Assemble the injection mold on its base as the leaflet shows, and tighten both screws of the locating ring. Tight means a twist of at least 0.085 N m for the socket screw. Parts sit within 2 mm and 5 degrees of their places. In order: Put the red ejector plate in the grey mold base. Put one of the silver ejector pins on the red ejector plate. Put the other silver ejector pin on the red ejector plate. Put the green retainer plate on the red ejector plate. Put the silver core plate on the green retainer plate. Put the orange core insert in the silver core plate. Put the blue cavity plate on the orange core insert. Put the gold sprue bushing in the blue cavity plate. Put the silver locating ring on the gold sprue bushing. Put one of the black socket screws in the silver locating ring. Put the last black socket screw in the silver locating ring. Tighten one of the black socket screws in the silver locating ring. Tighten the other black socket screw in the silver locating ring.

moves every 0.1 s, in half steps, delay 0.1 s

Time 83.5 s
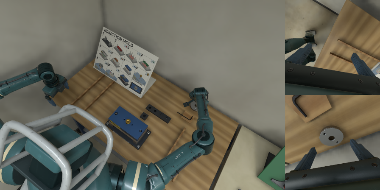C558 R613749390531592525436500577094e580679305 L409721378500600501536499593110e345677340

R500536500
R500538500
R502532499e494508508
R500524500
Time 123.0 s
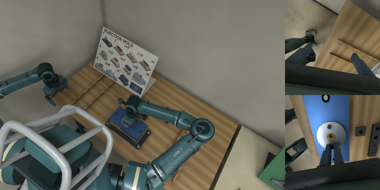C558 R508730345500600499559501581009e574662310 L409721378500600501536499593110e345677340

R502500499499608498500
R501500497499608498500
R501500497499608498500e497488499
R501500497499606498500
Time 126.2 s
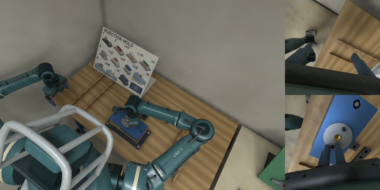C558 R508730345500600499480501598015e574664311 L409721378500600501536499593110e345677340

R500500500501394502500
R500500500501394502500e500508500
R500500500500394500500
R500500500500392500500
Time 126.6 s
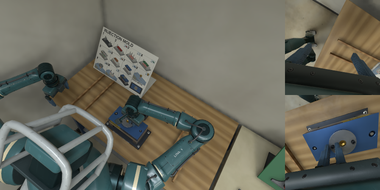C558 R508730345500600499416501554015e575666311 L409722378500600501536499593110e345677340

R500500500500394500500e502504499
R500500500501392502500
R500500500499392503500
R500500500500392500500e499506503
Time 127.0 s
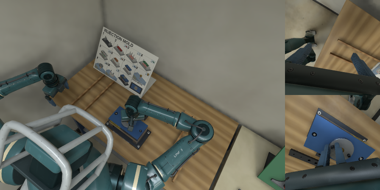C558 R508730345500600499403500477015e575668311 L409721378500600501536499593110e345677340

R500500500500400500485
R500498500500436500500
R501500502500476500500
R500500500
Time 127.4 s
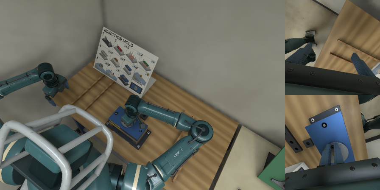C558 R508730345500600499431499428009e575669311 L409721378500600501536499593110e345677340

hold
hold
R500500500500544500500
R500500500500588500500e499490498
R501500502500606500500
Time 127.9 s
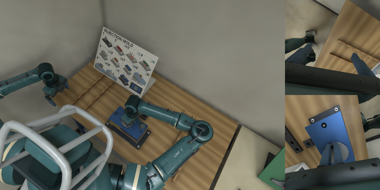C558 R508730345500600499423499436008e575669311 L409721378500600501536499593110e345677340

R501500502500606500500
R501500502499608498500e498490501
R501500502499608498500
R501500502501608497500
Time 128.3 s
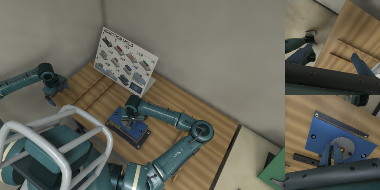C558 R508730345500600498400500510008e575667311 L409721378500600501536499593110e345677340

R503500501501608497500e499490498
R503500501499608498500
R503500501499606498500
R503500501499606498500e499488498
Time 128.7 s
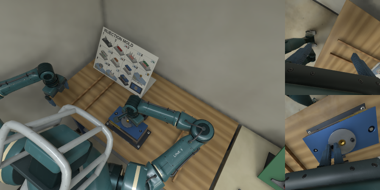C558 R508730345500600499438501579009e575666311 L409721378500600501536499593110e345677340

R502500499499608498500
R502498499499608498500
R502498499499608498500e496484499
R502498499499608498500
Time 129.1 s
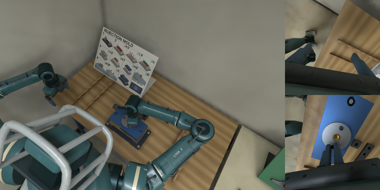C558 R508730345499600499513501599009e574664310 L409722378500600501536499593110e345677340

R502498499499608498500
R502498499499608498500
R502498499499608498500e496484499
R502498499499608498500
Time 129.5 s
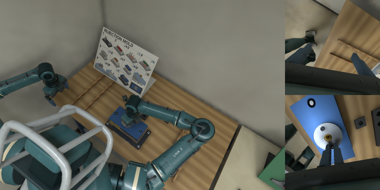C558 R508730345499600499580501560009e574662310 L409721379500600501536499593110e345677340

R502498499499608498500
R501498497499606498500
R501498497499606498500e494484500
R501498497497608499500
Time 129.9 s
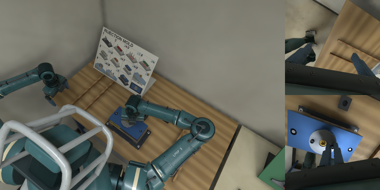C558 R508730345500600499599500484009e573660310 L409721379500600501536499593110e345677340

R499498498497608499500
R499498498499606498500e494484500
R499498498499606498500
R499498498499606498500e493482498
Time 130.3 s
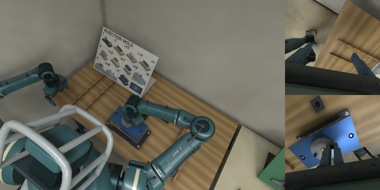C558 R508730345500600499557499418009e572657310 L409721378500600501536499593110e345677340

R499498498499600498500
R499498498500564500500
R499498498500516500510
R500498500500460500506
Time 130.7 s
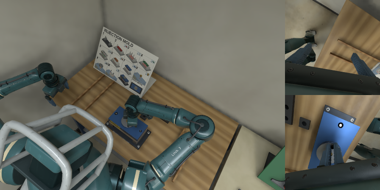C558 R508730345500600499494499400009e571654310 L409721379500600501536499593110e345677340

R500500500500416500500e503506501
R501500502501396502500
R500500500499392503500
R500500500500392500500
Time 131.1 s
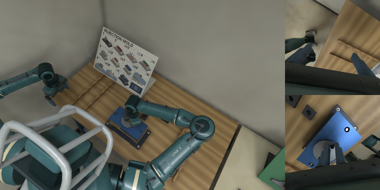C558 R508729345500600499543499410015e572655310 L409721378500600501536499593110e345677340

R500500500500392500500e504508501
R500500500500392500500
R500500500500392500500
R500502500499394503500e503510501
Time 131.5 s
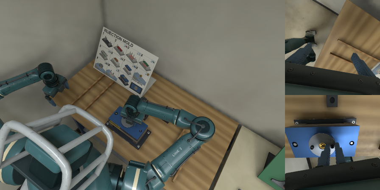C558 R508729345500600499595499468015e573658310 L409721378500600501536499593110e345677340

R500500500499394503500
R500500500500392500500
R500500500500392500500
R500500500501392502500e502508499
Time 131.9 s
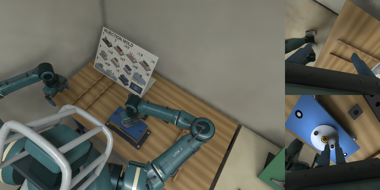C558 R508730345500600499589501546015e573661310 L409721378500600501536499593110e345677340

R501500502501394502500
R500500500500394500500
R500500500500392500500e501508502
R500500500501392502500
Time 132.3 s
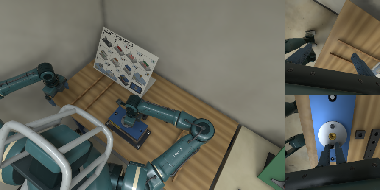C558 R508730345500600499530501595015e574664311 L409721378500600501536499593110e345677340

R500500500501392502500
R502500499500392500500e501508502
R500500500500392500500
R500500500501394502500e500504500
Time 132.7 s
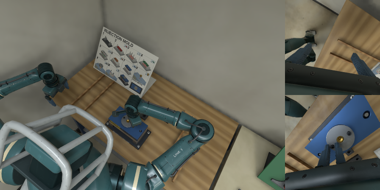C558 R508730345500600499451501587015e574665311 L409721378500600501536499593110e345677340

R500500500501394502500
R500500500500394500500
R500500500500394500500e499506503
R500500500501392502500
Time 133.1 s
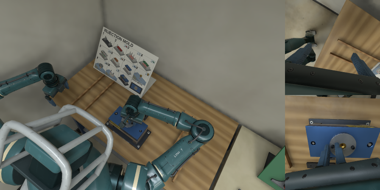C558 R508730345500600499404500527015e575667311 L409721378500600501536499593110e345677340

R500500500501392502500
R500500500500392500500e499504503
R501500502500400500485
R500500500500436500500
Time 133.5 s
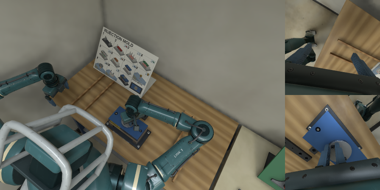C558 R508730345500600499414500450015e575669311 L409721378500600501536499593110e345677340

R500500500500476500500
hold
hold
hold
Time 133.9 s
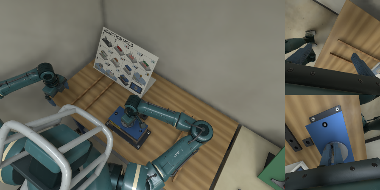C558 R508730345500600499432500427008e575669311 L409721378500600501536499593110e345677340

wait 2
R502500499500546500500
R502500499500590500500e503490495
R502500499500608500500
R502500499499610498500
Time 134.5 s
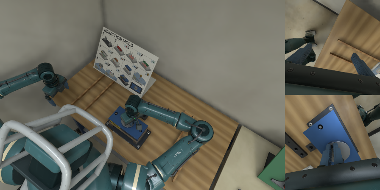C558 R508730345500600499412499453008e575668311 L409722378500600501536499593110e345677340

R502500499499612498500e498490501
R502500499499612498500
R502500499499612498500
R502500499499612498500e499488498
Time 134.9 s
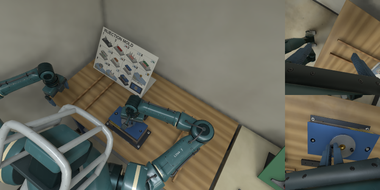C558 R508730345500600499405500532007e575667311 L409721378500600501536499593110e345677340

R502500499499612498500
R502500499499610498500
R502500499499610498500e496492501
R502500499499610498500
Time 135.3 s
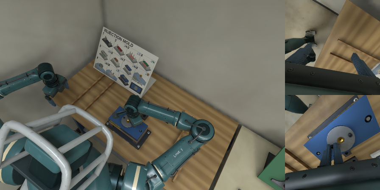C558 R508730345500600499460501592007e575665310 L409721378500600501536499593110e345677340

R502500499499612498500e497486499
R502500499499612498500
R502500499499610498500
R502500499499612498500e497484499
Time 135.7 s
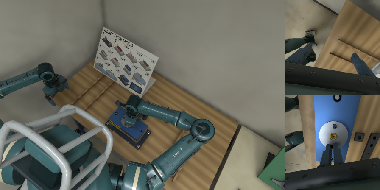C558 R508730345500600499540501592007e574663310 L409721378500600501536499593110e345677340

R502500499499610498500
R502500499499612498500
R502500499499612498500e497488499
R502500499499612498500
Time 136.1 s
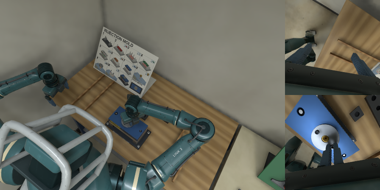C558 R508730345500600499594500533008e574661310 L409721378500600501536499593110e345677340

R502500499499612498500
R503502501500614500500e497486497
R503502501499612498500
R502502499499606498500
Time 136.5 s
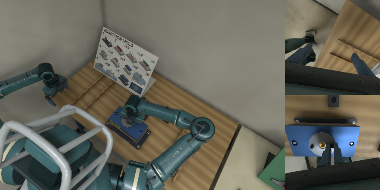C558 R508729345499600499588500453008e573658310 L409721378500600501536499593110e345677340

R502502499499574498500
R502502499499540498500
R502502499499518498500
R502502499500506500500
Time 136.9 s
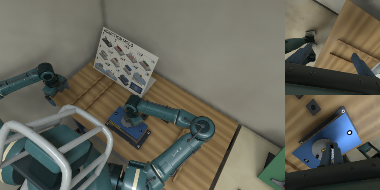C558 R508729345500600499550499413008e572657310 L409721378500600501536499593110e345677340

hold
hold
R502502499500500500512
hold
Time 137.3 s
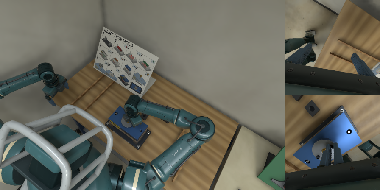C558 R508729345500600499548499412008e572657310 L409721378500600501536499593110e345677340

hold
hold
R498492501500498500500
R496480501500494500500
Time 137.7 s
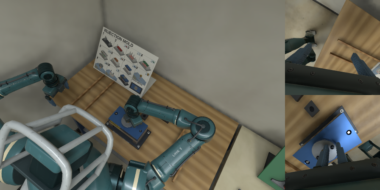C558 R509730345500600499548499412020e573657310 L409721378500600501536499593110e345677340

R491478505500486500500e490484503
R485486511500478500500
R481496514500472500500
R480500515500468500500
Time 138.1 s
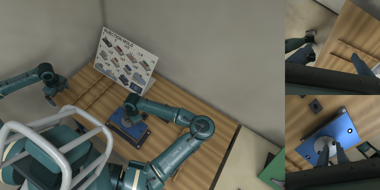C558 R507726346500600499556499417020e571655311 L409721378500600501536499593110e345677340

R480500515502466499500
R480500517502466499500
R480500517500468500500
R480500515500468500500
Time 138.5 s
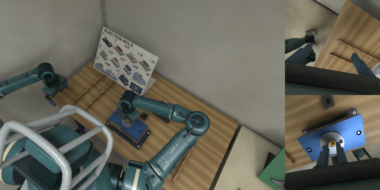C558 R502726349500600499575499433020e567655315 L409721378500600501536499593110e345677340

R481502512501472502500
R485504511501476502500
R490510507500484500500
R493516504500490500500
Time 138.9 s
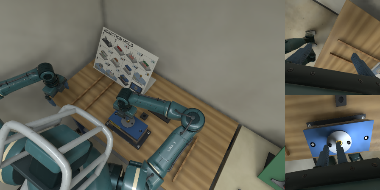C558 R498727352500600499587500451020e564657319 L409721378500600501536499593110e345677340

R497516503500472500494e497504505
R501508502500432500500e501506502
R500502500500404500500e504510501
R500500500501396502500
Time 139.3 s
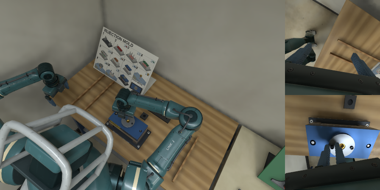C558 R498729353500600499597500476014e563658320 L409721378500600501536499593110e345677340

R500500500500394500500
R500500500500392500500e503508501
R500500500500392500500
R500498500500392500500
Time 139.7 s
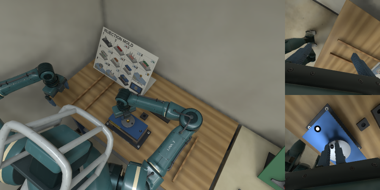C558 R497729353500600499586500552014e564661320 L409721378500600501536499593110e345677340

R500500500500394500500
R501500502500394500500e503508501
R500500500500392500500
R500500500500392500500
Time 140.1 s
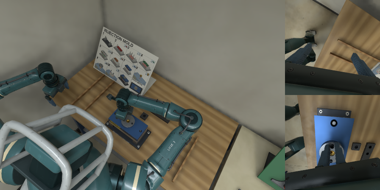C558 R497729353500600499522501598014e565664321 L409721378500600501536499593110e345677340

R500500500500394500500e504506499
R500500500501392502500
R500500500500392500500
R500500500500394500500
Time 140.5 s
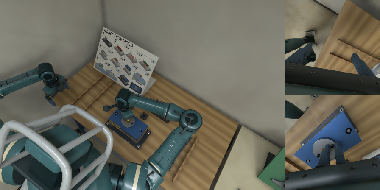C558 R497729353500600500445500584014e565666321 L409722378500600501536499593110e345677340

R500500500500394500500e502504499
R500500500500394500500
R500500500500392500500
R500500500500392500500e501510502
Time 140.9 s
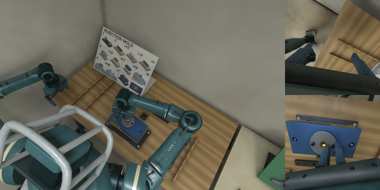C558 R498729353500600499402500519014e565668321 L409721378500600501536499593110e345677340

R500500500500394500500
R500500500500392500500e502502499
R500502500500414500486
R500500500500458500500
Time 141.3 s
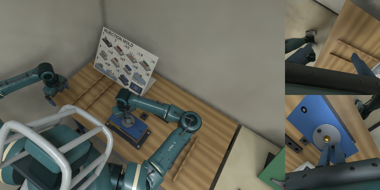C558 R498729353500600499418500443014e565670321 L409721378500600501536499593110e345677340

R503500501500488500500
hold
hold
hold
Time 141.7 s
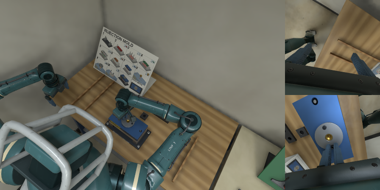C558 R497729353500600499431500428009e565670321 L409721378500600501536499593110e345677340

hold
R503500501500546500500
R503500501500590500500
R503500501500608500500e499490498
R503500501500610500500
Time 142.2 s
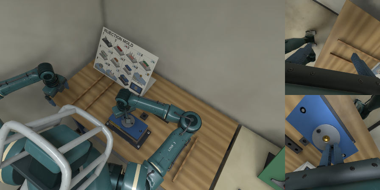C558 R497729353500600499408500461009e566670321 L409721378500600501536499593110e345677340

R503500501500610500500
R503500501499610498500e496490501
R503500501499608498500
R503500501499608498500
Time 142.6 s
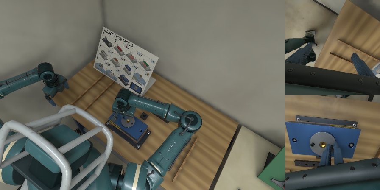C558 R497729353500600499408500539009e565668321 L409721378500600501536499593110e345677340

R503500501499610498500e497486499
R503500501499610498500
R503500501499610498500
R503500501499610498500e499486498
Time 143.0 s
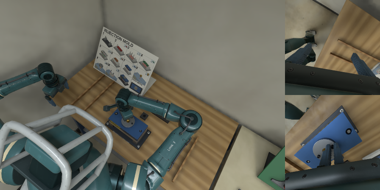C558 R497729353500600499464501593009e565666321 L409721378500600501536499593110e345677340

R503502501499608498500
R503502501499608498500
R503502501499608498500e497486499
R503502501500610500500
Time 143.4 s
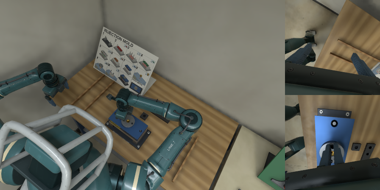C558 R497729353500600499541501591009e565664321 L409721378500600501536499593110e345677340

R503502501500610500500
R503502501499608498500
R502502499499608498500e496484499
R502502499499608498500
